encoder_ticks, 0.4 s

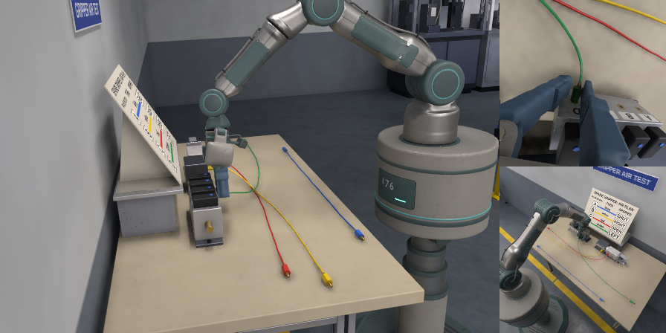R joints 20 51 84 16 47 -13, 646 -166 54, 6 19 -98, 30 93 20, 20. Torso joints 207. Base. Camera 1142 928 554, -44 -83 -33, -87 48 -4
2271,2631,3000,2233,2579,1899,20,207,0,0,2048

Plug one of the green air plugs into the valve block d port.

2273,2625,3002,2231,2584,1902,20,207,0,0,2048
